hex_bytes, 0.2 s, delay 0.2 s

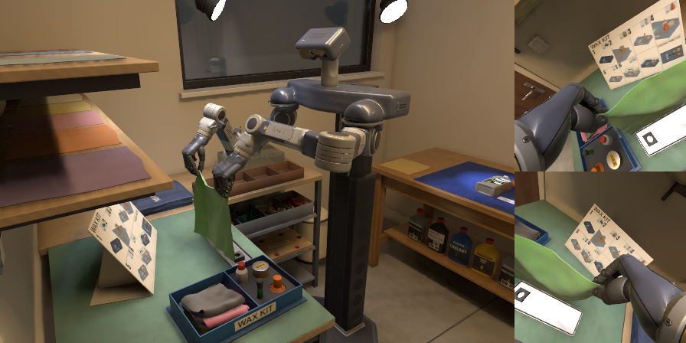R -240 477 1273, 8 99 -12, -84 1 -54, 0, tips 16 38 125, 25 49 125, 5 48 126, -10 43 56, -22 41 51. L -118 473 1069, -4 100 7, 89 0 46, 0, tips 14 -39 125, 24 -49 125, 4 -47 126, -10 -43 56, -22 -42 51. Base. Camera 1576, -1 35 94, 100 3 0

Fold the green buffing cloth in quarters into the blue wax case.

800800800800800800FE6800800800800800800800800800800800800800800800800800800800800800FFF800800800800800800800800800800800800800800800800800800
